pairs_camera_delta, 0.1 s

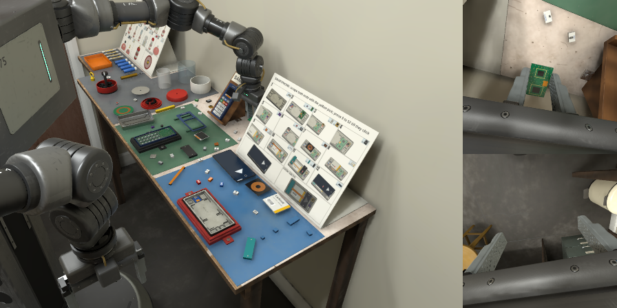R -218 250 701, 0 80 60, 81 -35 48, 110. L 81 -135 1408, 10 75 65, -62 -47 63, 32. Base. Camera 797, 0 -80 -60

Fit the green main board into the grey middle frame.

R: position x=+0 y=+0 z=+0 | L: position x=-1 y=-49 z=-39 rotation rx=+0.0 ry=-0.1 rz=+0.2 grip=-2 | base forward=+0 left=+0 turn_left=+0.0
